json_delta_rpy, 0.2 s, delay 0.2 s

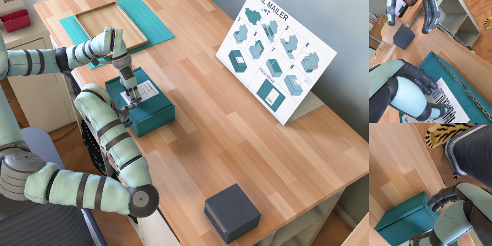R 425 -130 147, 87 28 -41, -42 -1 -91, 54, tips 12 7 105, 18 73 106, 3 73 105. L 477 -12 86, 5 0 -100, -4 100 0, 27, tips 14 -19 105, 18 -58 106, 3 -58 105. Base. Camera 143 -912 1108, 33 54 -78, 86 -52 0

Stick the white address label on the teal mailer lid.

{"right": {"position": {"x": 8.7, "y": -33.8, "z": 5.7}, "grip": 0.74}, "left": {"position": {"x": 23.8, "y": 0.6, "z": 1.4}, "grip": 0.32}}
